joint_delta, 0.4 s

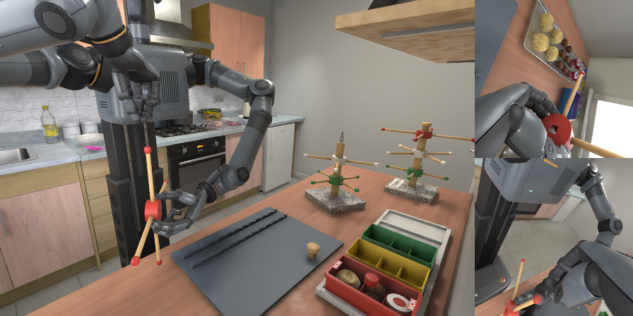R joints 34 82 -22 111 -54 93 105, 381 -207 407, 0 0 -100, -41 91 0, 0, tips 18 44 123, 24 55 125, 6 50 124, -13 41 61. L joints 70 27 -105 82 -138 -28 -13, 387 -190 178, -42 -87 25, -52 46 72, 46, tips 17 -15 123, 26 -77 125, 6 -77 124, -14 -43 56. Torso joints 831. Base. Camera 873 -457 474, -62 72 -30, 76 65 0

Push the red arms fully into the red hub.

R499500500500500500500500t500502499i500498499m500499500r500500500 L556497458537550510640485t505458487i500522495m499522492r500500500 B500500500
